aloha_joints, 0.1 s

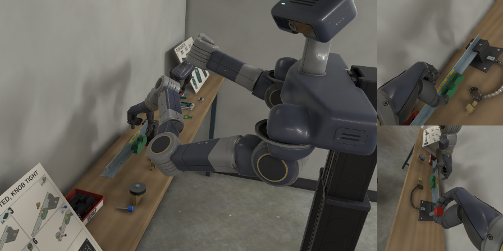R joints 10 108 102 67 -77 -112 -137, 498 -423 224, 17 0 -99, 41 91 7, 19, tips 14 29 124, 23 62 125, 5 63 125, -10 43 56, -22 41 51. L joints -18 75 -61 57 29 -78 45, 575 -182 148, 8 3 -100, -94 35 -6, 37, tips 15 -13 124, 16 -87 125, 6 -44 74, -10 -40 66, -22 -39 60. Torso joints 594. Base. Camera 133 860 721, 21 -87 -44, -96 -26 5
[-0.311, 1.301, -1.062, 1.000, 0.508, -1.359, 0.789, 0.39, 0.015, -0.013, 0.124, 0.016, -0.087, 0.125, 0.006, -0.044, 0.074, -0.010, -0.040, 0.066, -0.022, -0.039, 0.060, 0.169, 1.882, 1.780, 1.174, -1.345, -1.959, -2.397, 0.19, 0.014, 0.029, 0.124, 0.023, 0.062, 0.125, 0.005, 0.063, 0.125, -0.010, 0.043, 0.056, -0.022, 0.041, 0.051, 0.594, 0.000, 0.000, 0.000]

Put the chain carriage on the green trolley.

[-0.256, 1.269, -1.075, 1.108, 0.530, -1.330, 0.683, 0.24, 0.015, -0.022, 0.124, 0.016, -0.075, 0.125, 0.006, -0.044, 0.075, -0.010, -0.040, 0.067, -0.022, -0.039, 0.060, 0.169, 1.882, 1.780, 1.175, -1.345, -1.959, -2.398, 0.04, 0.016, 0.049, 0.118, 0.022, 0.052, 0.121, 0.006, 0.054, 0.122, -0.010, 0.043, 0.056, -0.021, 0.041, 0.052, 0.594, 0.000, 0.000, 0.000]
